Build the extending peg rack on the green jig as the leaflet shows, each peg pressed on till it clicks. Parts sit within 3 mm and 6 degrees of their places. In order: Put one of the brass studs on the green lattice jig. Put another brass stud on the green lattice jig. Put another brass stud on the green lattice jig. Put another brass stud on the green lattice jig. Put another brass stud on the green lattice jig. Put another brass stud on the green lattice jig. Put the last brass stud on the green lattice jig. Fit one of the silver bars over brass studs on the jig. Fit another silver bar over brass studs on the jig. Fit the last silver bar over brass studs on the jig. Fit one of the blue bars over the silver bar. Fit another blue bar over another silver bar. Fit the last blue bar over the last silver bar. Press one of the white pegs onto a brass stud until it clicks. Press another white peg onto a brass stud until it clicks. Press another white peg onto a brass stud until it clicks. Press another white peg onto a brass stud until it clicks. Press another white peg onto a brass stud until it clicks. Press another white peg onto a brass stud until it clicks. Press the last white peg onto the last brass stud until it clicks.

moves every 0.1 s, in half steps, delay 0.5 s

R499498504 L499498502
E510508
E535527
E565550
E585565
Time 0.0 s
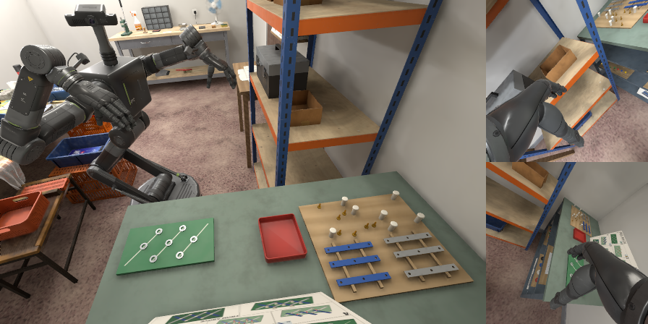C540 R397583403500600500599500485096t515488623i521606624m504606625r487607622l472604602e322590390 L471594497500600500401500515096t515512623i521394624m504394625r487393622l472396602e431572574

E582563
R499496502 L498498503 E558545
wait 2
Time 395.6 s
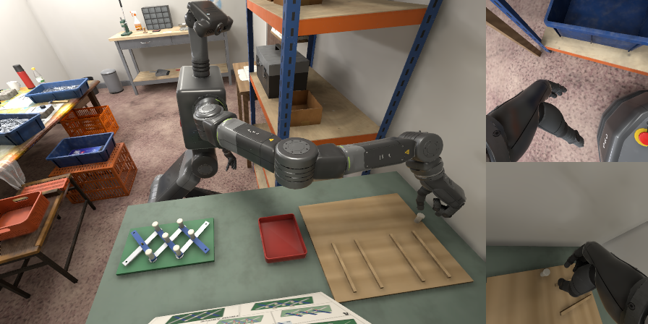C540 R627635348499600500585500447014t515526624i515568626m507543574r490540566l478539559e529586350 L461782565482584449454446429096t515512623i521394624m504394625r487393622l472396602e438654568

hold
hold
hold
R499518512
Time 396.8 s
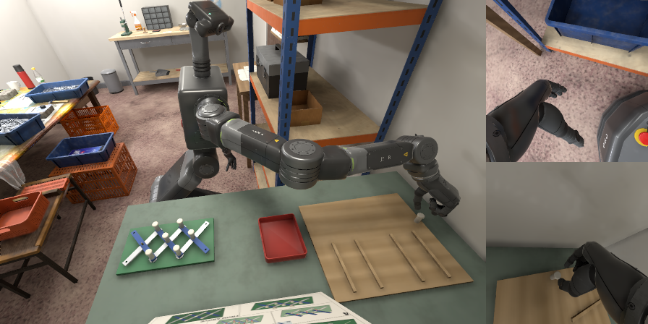C540 R631642353500600500586500449014t515526624i515568626m507543574r490540566l478539559e532589351 L461782565483584448455446428096t515512623i521394624m504394625r487393622l472396602e438654568

hold
hold
Rt500502500i500497500
Rt500504500i500494500
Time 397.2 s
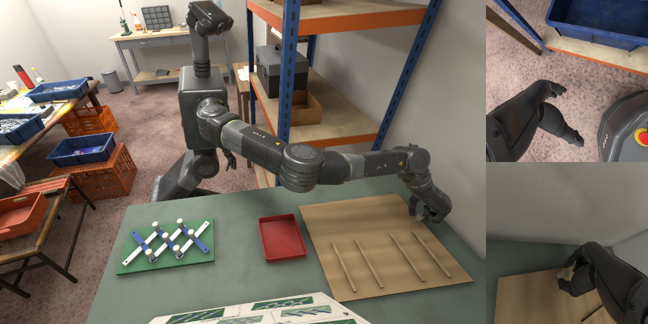C540 R631650354500600500586500449014t515526624i515568626m507543574r490540566l478539559e532592351 L461782565483584448455447428096t515512623i521394624m504394625r487393622l472396602e438654568

hold
Rt500504501i500494500
Rt500503500i501494500
Rt500504500i501494500
Rt500505500i501494500
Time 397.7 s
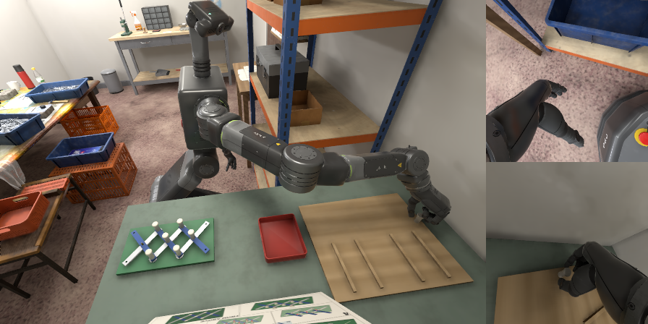C540 R631651354500600500586500449012t515527624i515566626m507543574r490540566l478539559e532593351 L461782565483584448455447428096t515512623i521394624m504394625r487393622l472396602e438654568

Rt500503499i500496499
Rt501504499i501495498m500500498r500500498l501500498
R500496500m500500497r500500497
R500488500m500500497l501500497
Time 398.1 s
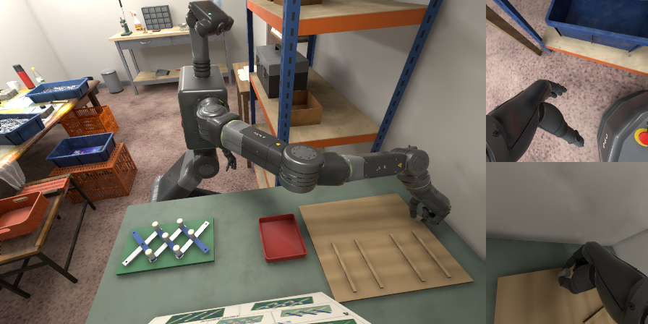C540 R631651354500600500586500449005t515532625i516559626m507543574r490540566l478539559e532593351 L461782565483584448455447428096t515512623i521394624m504394625r487393622l472396602e438654568

R501478502t500505499m500500497r500500497
R499470503
R498454501m500501498l500501499
R493440504500498500500e491476491
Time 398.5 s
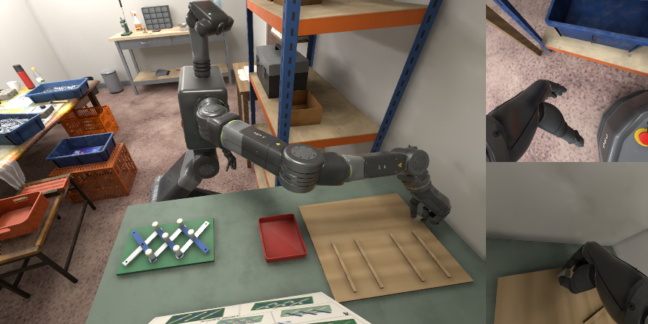C540 R631651354500600500586500449003t515532625i516557626m507543573r490540565l479539558e532592351 L461782565483584448455447428096t515512623i521394624m504394625r487393622l472396602e438654568

R467432515500488500500m500500499r499501499l500501499e469470471
R437440531500476500500
R409460541499470498500
R394484548499468498500
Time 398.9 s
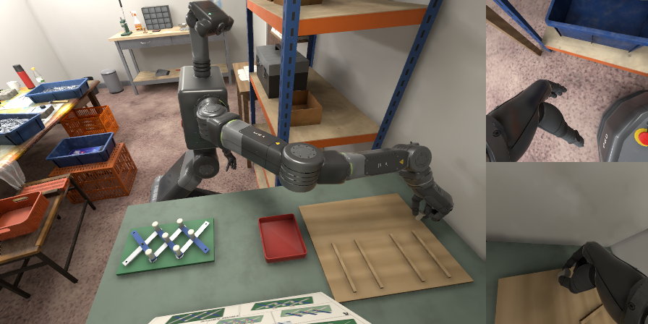C540 R631647354500600500586500449003t515532625i516557626m507543570r490540562l479539556e532592351 L461782565483584448455446428096t515512623i521394624m504394625r487393622l472396602e438654568

R387498552500468500500
R386500555500468500500
R392500552500468500500
R399500548500470500500
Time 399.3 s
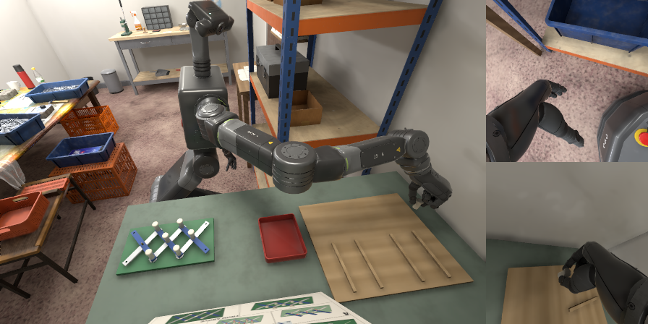C540 R623635357501600500591499458003t515532625i516558626m507544569r490541561l479540555e526587346 L461782565483584448455447428096t515512623i521394624m504394625r487393622l472396602e438654568

R416502542500474500500
R433502532501480502500
R463500519
R487500509
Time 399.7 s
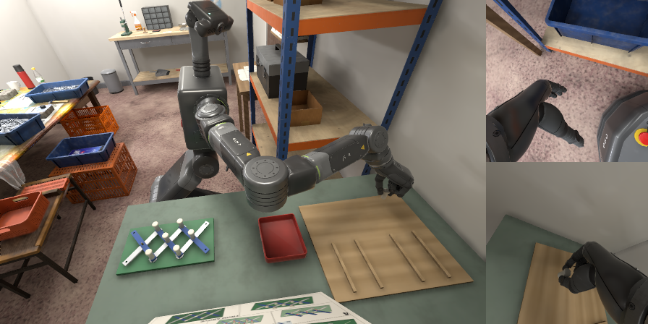C540 R602634366502600499597497477003t515532625i516558626m507544568r490541561l479540555e510588335 L461782565483584448455447428096t515512623i521394624m504394625r487393622l472396602e438654567

R499500503
hold
hold
hold
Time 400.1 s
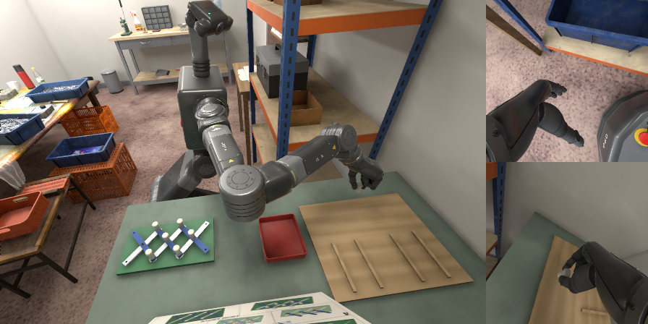C540 R587634373503600499600497492003t515532625i516558626m507544568r490541561l479540555e498590330 L461782565483584448455447428096t515512623i521394624m504394625r487393622l472396602e438654568

Rt501504499
R505500502
hold
hold
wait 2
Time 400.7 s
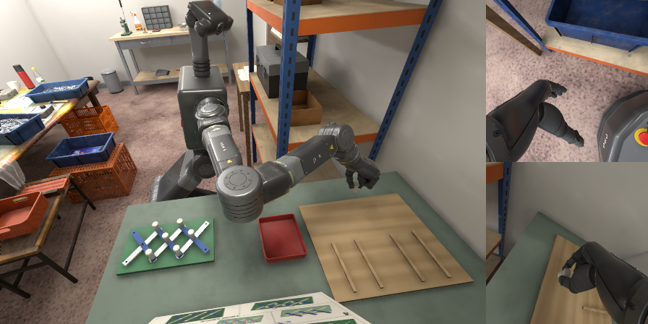C540 R586634374502600499600498493003t515532625i516558626m507544568r490541561l479540555e496590330 L461782565483584448455447428096t515512623i521394624m504394625r487393622l472396602e438654568

B495501494
B486503483
R496498500501500497500 B476506470
R491494500 B466508458
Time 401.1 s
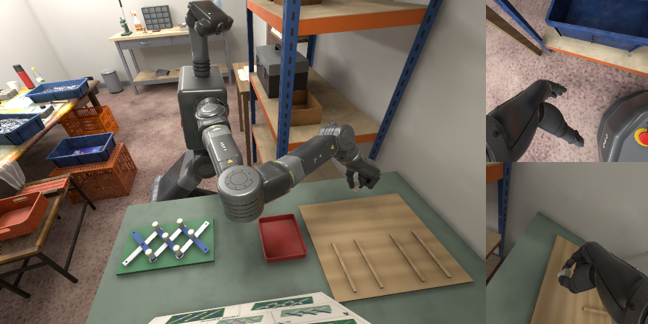C540 R586635374502600499600498493003t515532625i516558626m507544568r490541561l479540555e497590330 L461782565483584448455447428096t515512623i521394624m504394625r487393622l472396602e438654568

B457511447
B450513438
B445515431
B440517424
B437519421
